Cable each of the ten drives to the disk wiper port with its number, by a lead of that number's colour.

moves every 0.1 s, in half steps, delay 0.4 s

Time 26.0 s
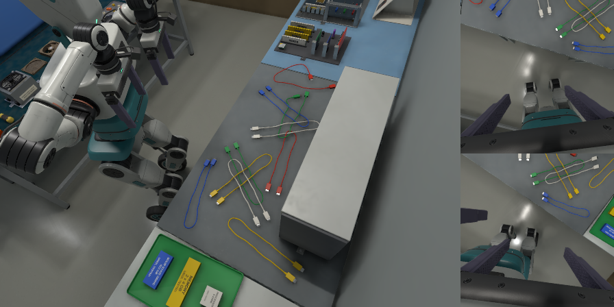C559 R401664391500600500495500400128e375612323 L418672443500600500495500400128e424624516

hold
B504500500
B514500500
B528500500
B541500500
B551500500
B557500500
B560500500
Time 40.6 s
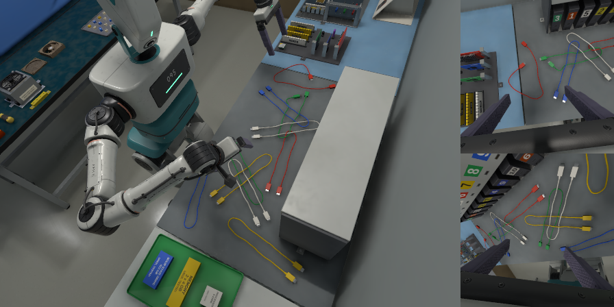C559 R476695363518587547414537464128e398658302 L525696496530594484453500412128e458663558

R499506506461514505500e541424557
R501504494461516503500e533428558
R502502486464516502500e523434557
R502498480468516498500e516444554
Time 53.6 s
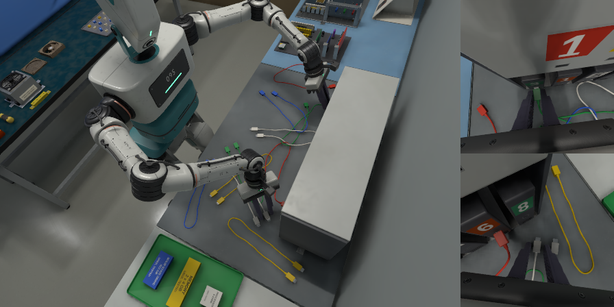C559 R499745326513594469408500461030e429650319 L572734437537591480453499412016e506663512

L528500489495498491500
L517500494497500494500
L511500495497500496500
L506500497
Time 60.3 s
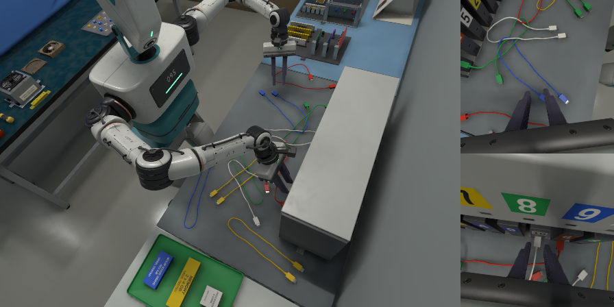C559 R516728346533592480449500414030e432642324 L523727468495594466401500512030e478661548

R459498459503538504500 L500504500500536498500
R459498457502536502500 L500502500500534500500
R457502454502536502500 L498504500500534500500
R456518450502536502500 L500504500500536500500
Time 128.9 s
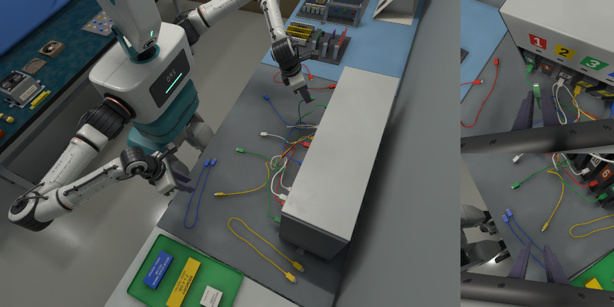C559 R436714346530594515546500411030e346660306 L547711428541591503507500400016e506634498

R517520555500466498500 L491466457498536498500
R520522563500466500500 L505480446500536498500
R523528571500466500500 L521500442500532498500
R523542573502470500500e611472501 L536514454498518500500
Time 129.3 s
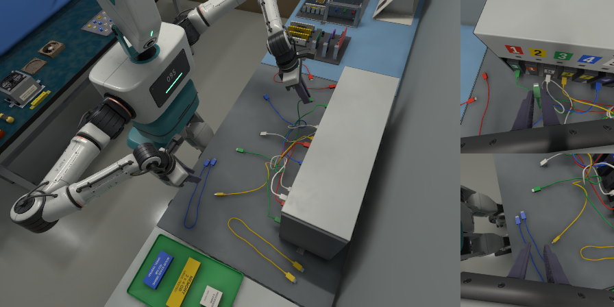C559 R440719357524594524570500429030e359651302 L545704421541591489476499403016e504632502

R522552571502474500500e610482507 L538516470
R516550550500482498500 L524508487
R509542525500490498500 L508502497
R503524508 L500498500500500498500
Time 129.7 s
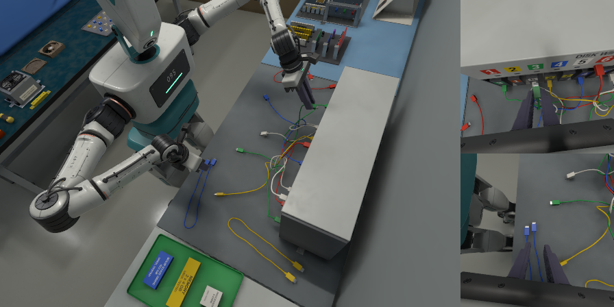C559 R445726373517594529586500449030e382644301 L549703410538590481455500411016e506633496

R500508500
hold
hold
hold
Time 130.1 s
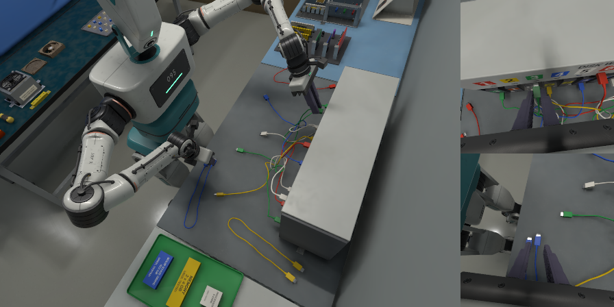C559 R447735380514594531590500457030e396645303 L552704408539590480455499411016e507634494

R500500500
R503504506 L502500498500502502500
R510512517500498500500 L507500495501502504500
R517520528 L509500493501502504500
R519528539 L509500495
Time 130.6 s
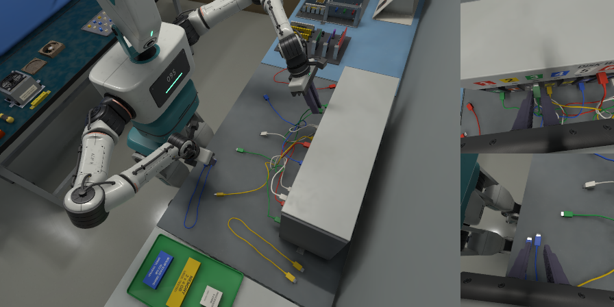C559 R447735380515594531590500457030e395645303 L552704408539590480455500411016e507634494

R516532534 L511500495
R511530522 L517500492500500498500
R507524509 L520500488499500496500
R504518502 L526500487497500494500
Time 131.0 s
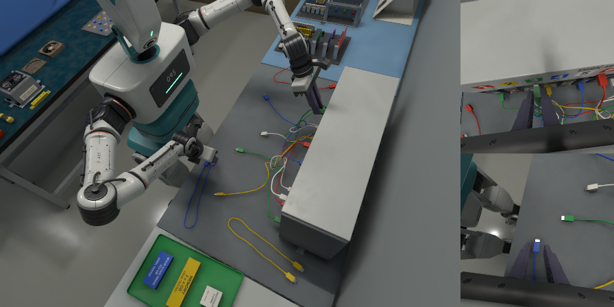C559 R450738385514594531591500458030e401645305 L553704407536591480454499411016e507635492

R499512494 L530500484495500491500
R492508481e481498492 L537500480493500489500e501498492
R489504472 L536500482
R491502471 L534500482
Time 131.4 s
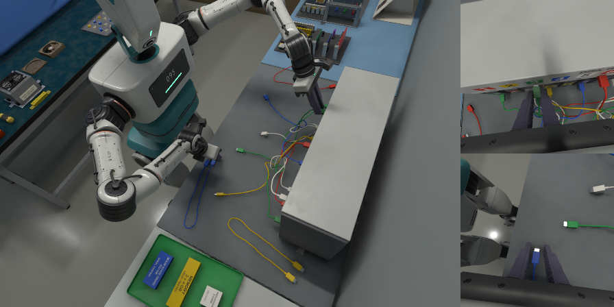C559 R452744389515594531591500458030e411649308 L554704407536592481454500411016e507635491

R495502477 L530500486
R499504488 L519500490495500493500
L511500493497500496500
L504500497498500498500
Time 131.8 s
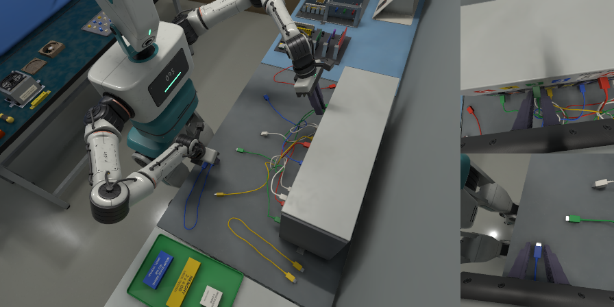C559 R449745385515594531591499458030e407649306 L555704406536591481454500411016e507635489

R502502498 L502500498
hold
L502500498498500500500
hold
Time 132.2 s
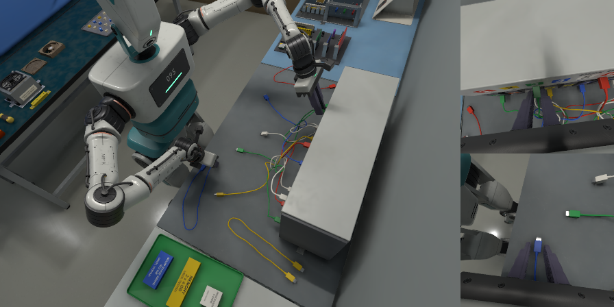C559 R449745383515594531591500458030e404650304 L555704406536591481454500411016e508635490

hold
R500500500500500500470
hold
hold
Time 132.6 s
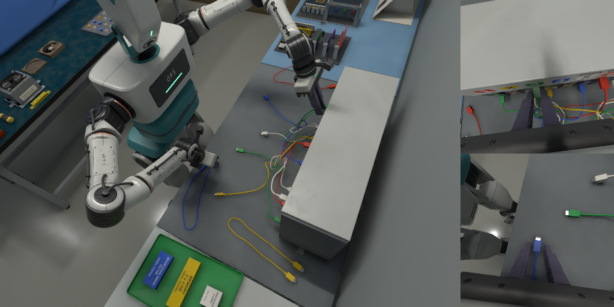C559 R449746383515594531591500458030e404650304 L555704406536591481454500411016e508635490

hold
hold
hold
hold
hold
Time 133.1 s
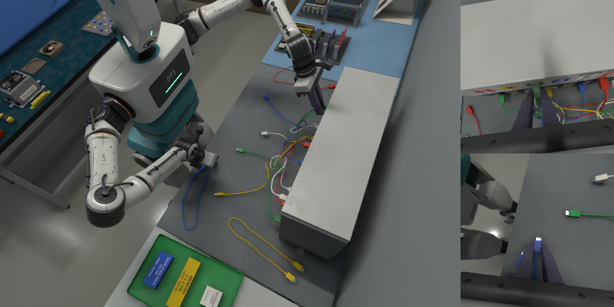C559 R449746383515594531591500458017e404650304 L555704406536591481454500411016e507635491

R499474496500504500500 L500500498500500498514
R499446492500508500500
R508424483500516500500
R521416474502526500500e454458498
R536428468502532500500
R551448466500534500500 L498498502500500500507
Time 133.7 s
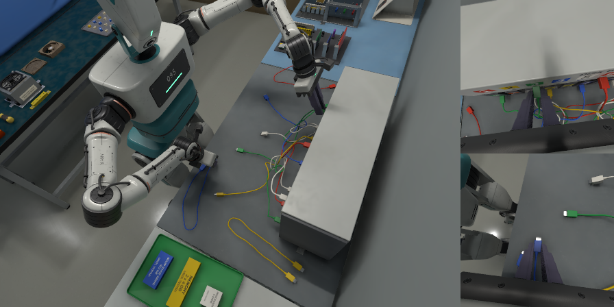C559 R449741382516594530590500456016e402648304 L555704406536591481454500411016e507635491

R553464466500536500500 L487482508
R550472470500536500500 L470466516500502500500
R544476473500536500500 L440464517498510500500e485476540
R542478473500536498500 L416476514498520498500e484480546
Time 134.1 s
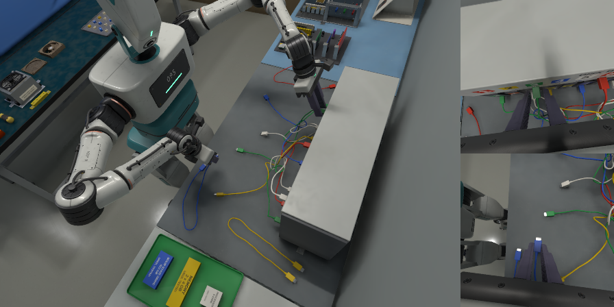C559 R455725376522594527579500438016e393640304 L555704406537591481454500411037e507635490

R539478475500536498500 L410490493498528498500e490490531
R537480476500536498500 L415502469498532498500e497496508
R537480476498536498500 L428508459497534496500e500502498
R535482478500536500500e518476514 L438510460497536496500e502506496
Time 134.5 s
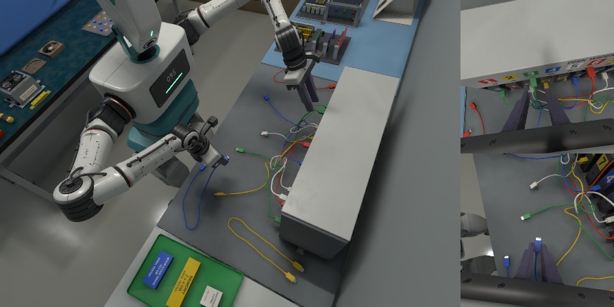C559 R467718369529594520556500417016e395636305 L542697409536590477446500416037e505631499

R535480478500536500500 L446510465496536498500e504508499
R535480478500536498500 L452508468496536498500
R535480476498536498500 L453508470496536498500
R537478476498536498500 L455508470494536499500
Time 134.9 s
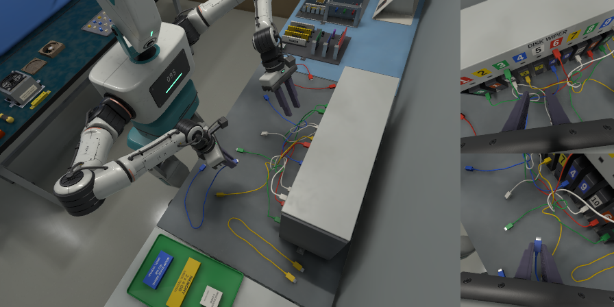C559 R475714364534593511530500405016e398632308 L526698402532589466427500432037e504631500

R541478475500536498500 L455508470494536499500
R544476473500536498500 L453508470494536499500
R546474469500536500500e529478524 L452508468494536499500
R550472468500536500500e533478528 L448508465494536499500
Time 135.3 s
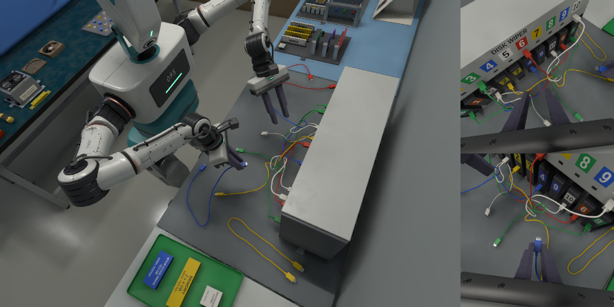C559 R483709359537593500503499400016e403628311 L515699395523587456411500455037e505633500

R561468461498534498500e537486529 L442510461494536499500e507506475
R572468454498534498500e543492529 L433512456494534499500
R576490453500530498500e553506531 L425512451496530500500
R576516455500522498500e555520527 L420512448496528500500
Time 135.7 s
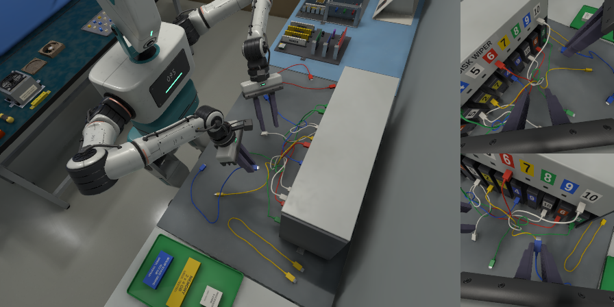C559 R493703352535593490475500403016e410624316 L505701388510584447402500481037e507637498

R563524463498512498500 L433510456496520500500
R545518475 L452508468498512502500
R524510487 L476504485
hold
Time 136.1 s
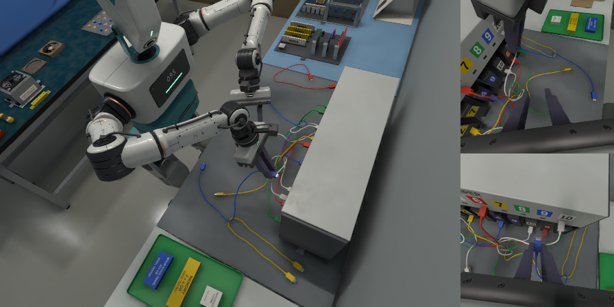C559 R507700343533593483455500411016e417623321 L490704379499583444400500502037e508637491

R500500500 L500498500498500500500
hold
hold
R506500499500498500500
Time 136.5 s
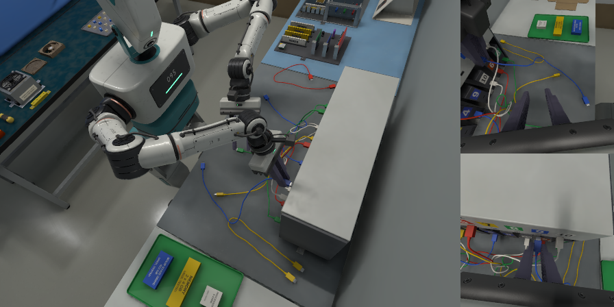C559 R516704339533593482452499412016e425628324 L482705373494582443401500510037e509638482

R510500497
R511500495
R511500495500498500500
R513502494
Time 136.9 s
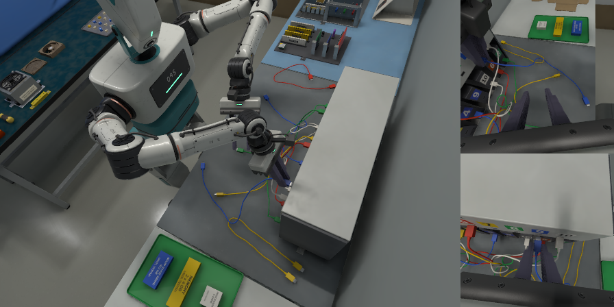C559 R516704338533592482453499412016e425628324 L482705373494582443401500510037e509638482

R519502490
R526502487499500496500
R532502484497500492500
R536502482495500489500
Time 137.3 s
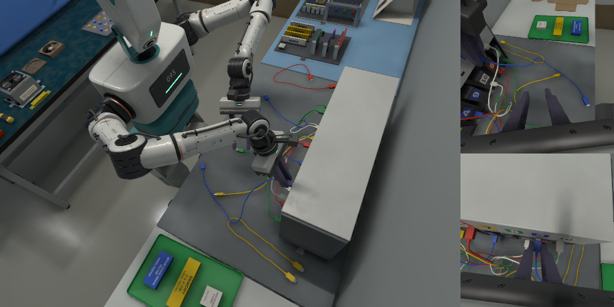C559 R518703338533593482454499411016e426629325 L481705373494582443401500510037e509638482

R541502479496500487500
R539502481 L506504499
R534502484
R526502489497498492500
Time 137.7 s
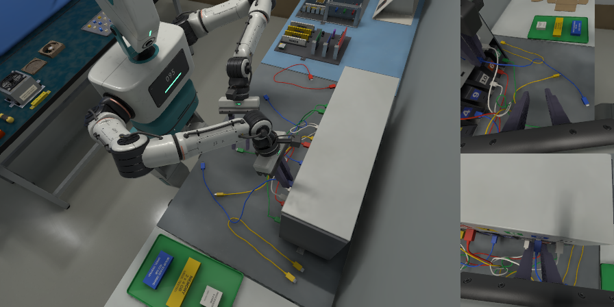C559 R519703337532593482454499411016e428630325 L481704373494582443401500510037e509638482

R515502492499500494500e496492500
R508502497499500496500
R504502499500500498500 L502502498
R504502500
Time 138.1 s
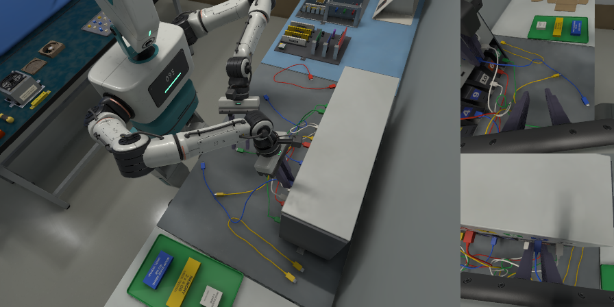C559 R519703337532593482453499412016e428630325 L481704373494582443401500510037e509638482

hold
hold
R504502500500500498514
hold
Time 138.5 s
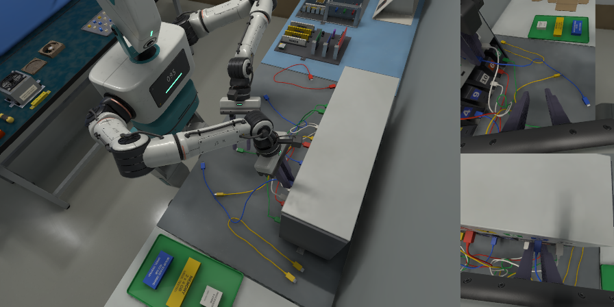C559 R519703337532593482453499412016e427629325 L482705373494582443401500510037e509638482

R502502500
hold
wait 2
R494490503
R481470510
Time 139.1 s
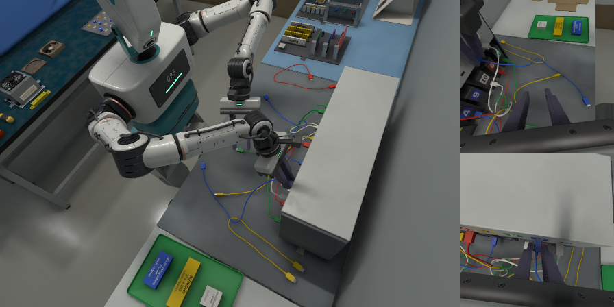C559 R519704337533593482453499411029e427629325 L482705373494582443401500510037e509638482

R458460515 L491502491500504500500
R431466520 L477508475500512500500
R412478507e431472469 L468514464500520500500
R405488482e420482462 L465514459500528500500
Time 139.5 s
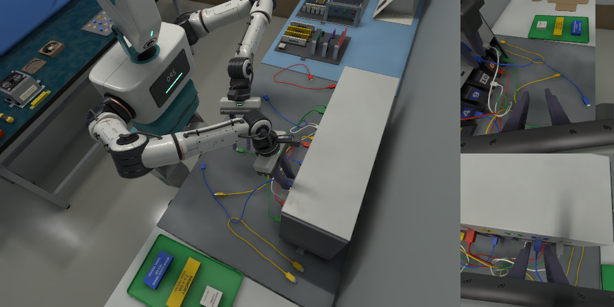C559 R518702338533593482453500412030e426629325 L482705373494582443401500510037e509638482

R406496464502500502500e413498455 L468512464500532500500
R407502454e411510457 L472512468500534500500
R409504451501500504500e408516461 L477510473500536500500
R410502449 L481510477500534500500
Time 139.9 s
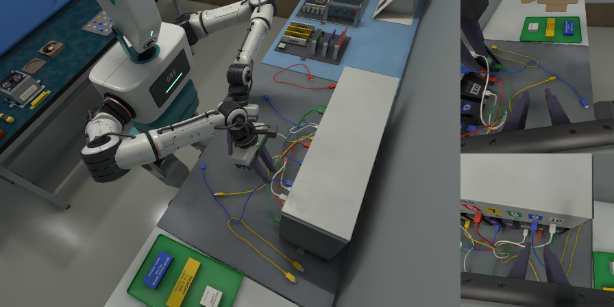C559 R502695340534592482454500411030e415623320 L476707367487582444402500522037e509640477

R409502451 L481512477500534500500
R409502451 L481514477500534500500
R412502449501500504500 L480516479498534498500
R411502451 L482518480498534498500
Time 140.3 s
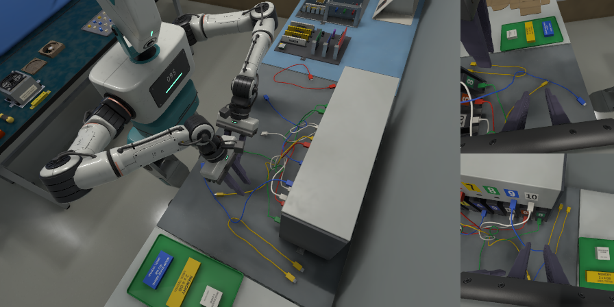C559 R480695328533593483454500411030e389626309 L470710360471582451413499550037e509649466

R409502451 L482526480500534500500e482526449
R410502449 L481536477500534500500
R410502449 L480552479498532500500
R410502449500500504500 L484572484498526500500
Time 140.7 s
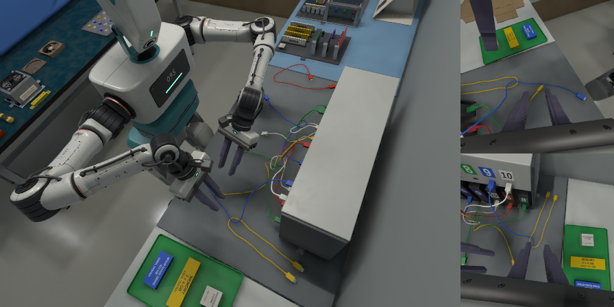C559 R460695318532593484454500411030e367637304 L466713355460582460429500571037e507656456

R412502449 L487576488500518500500
R412502449 L493562493e486532484
R421502454 L498540498e495512493
R440502464 Le500502500
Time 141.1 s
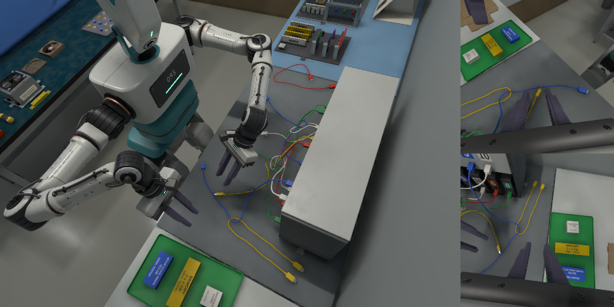C559 R440696307532593484454500411030e348657306 L462725351451582470448500586037e502666446

R462502477
R483500490
L500500500
hold
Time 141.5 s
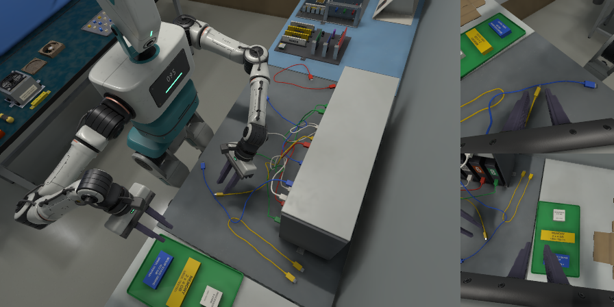C559 R423696297531594484454500411030e338673312 L461734350449582472451500587037e500670443

hold
R500500500502500500500
L498504500
L491522495498500504500
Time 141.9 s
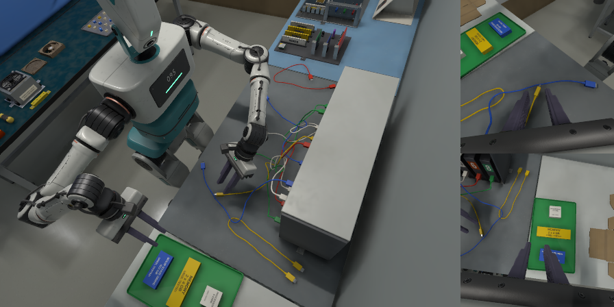C559 R421696296531594484454500411030e337674313 L461734350450582472451500587037e500670443

L483540490495500507500
L487540490495500509500
L493532493495500509500
L495522495
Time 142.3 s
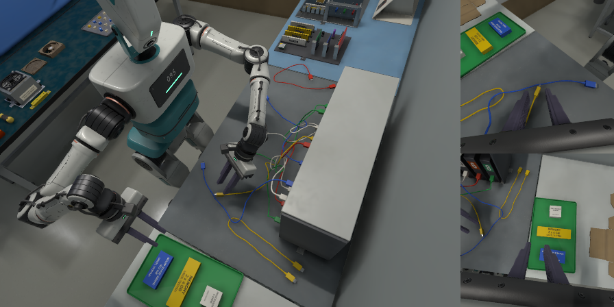C559 R421696296531594484454500411030e338674313 L460736349449581471451500587037e499672443

L496514498
L503506494
L507502491
L505502491
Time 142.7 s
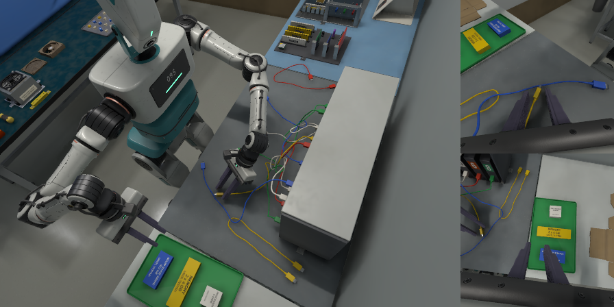C559 R421696296531594484454500411030e338674312 L458743348444577469451500587037e497679443

L503502494
hold
L500500498
hold
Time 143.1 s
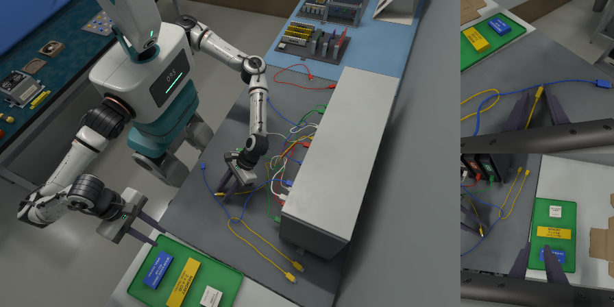C559 R421696296531594484454500411030e338674312 L458745346444577469451500587037e496680441

hold
hold
L500500500498510500500
L500500500500520500500
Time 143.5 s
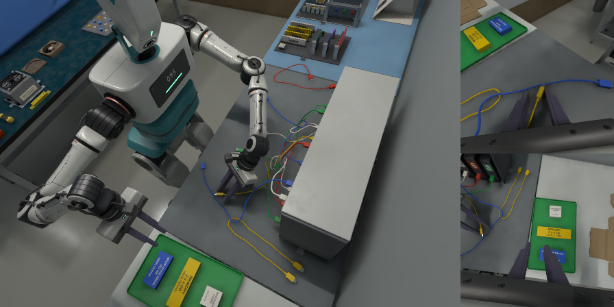C559 R421696296531594484454500411030e338674312 L458745346444577469451500587037e496680441

L500500500500522500500
L500500500500520500500
L500500500500512500500
L500500500500504500500
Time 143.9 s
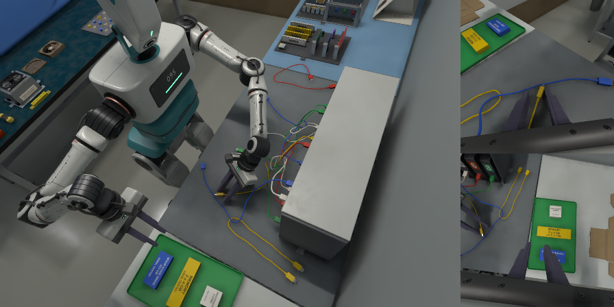C559 R421696296531594484454500411030e338674312 L458745346443577471456500590037e495680440

hold
L500500500500500500463
hold
hold
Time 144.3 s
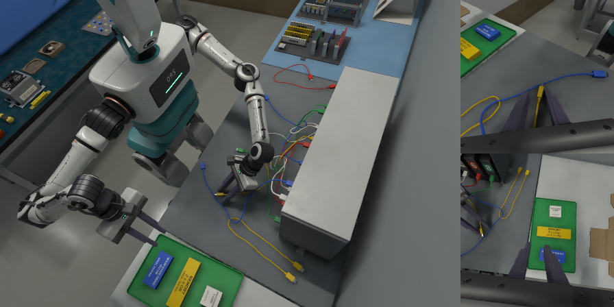C559 R421696296531594484454500411030e338674312 L459745346439577479467500594037e490680434

hold
hold
hold
hold
hold
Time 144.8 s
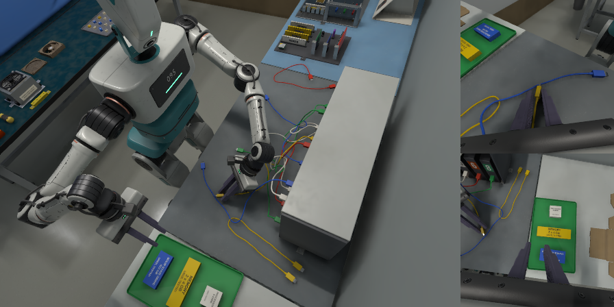C559 R421696296531594484454500411030e338674312 L459745346439577479467500594010e490680434

R505508523500494500500 L502474502502498500500
R510518548500484500500 L506446503504494499500e519464508
R514526566498476500500 L512422503508488499500e523450511
R517528575498468498500 L515408506512482499500e523444511
R516526570500464498500 L523404513516478500500e522438515
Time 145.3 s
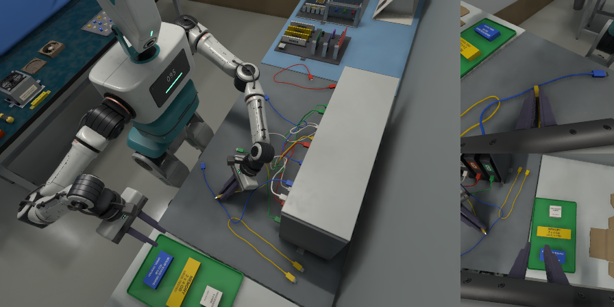C559 R421696297531594485455500411030e337674313 L459744346439577479467500594010e491680434

R513522560500464498500 L530410522518476502500e523442525
R512518550500466498500 L540430533518474504500e526456531
R511518544502466498500 L547454542520472504500e527468542
R509516541502464498500 L549472544519472506500e525480541
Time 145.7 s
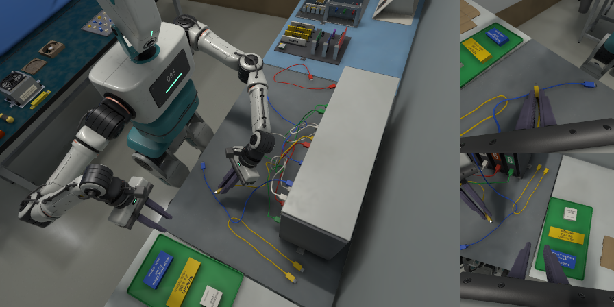C559 R424701309533594489470499405030e336676314 L461729346442579478458495591010e495671436

R510514537500464496500 L547482544519472508500e523486543
R508512535500464498500 L544486540519472510500e519490541
R508512533500464498500 L540486537517472510500e517490538
R508514533502466498500 L536488535517472512500e515494538
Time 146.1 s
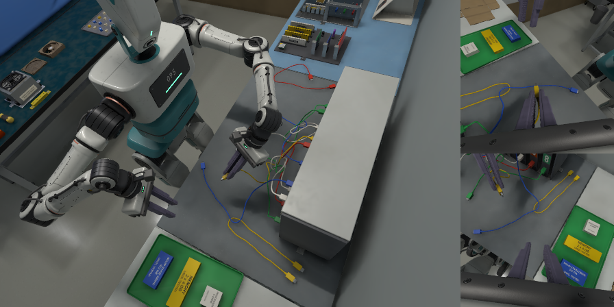C559 R427706322536593500500500400030e336677315 L471712355446581477439480577010e502659446

R506512531502466498500 L534488532517472512500e514498536
R507510529500464498500 L533488530516472514500e510496533
R506512531500464498500e505480491 L533490528514470516500e510498537
R509510529502466498500e501468490 L533490526512470516500
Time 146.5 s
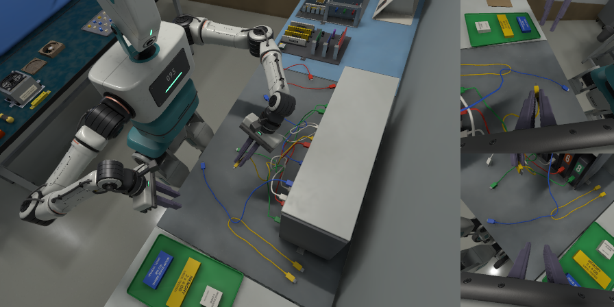C559 R429709330537592510528500404030e336677314 L480709363445580476426466558010e506657455

R507510529502466498500 L531488528510472515500
R507512529502466498500 L529492528510472517500
R507512529500466498500 L527490525508472519500
R506512531500464498500 L527490525506470519500
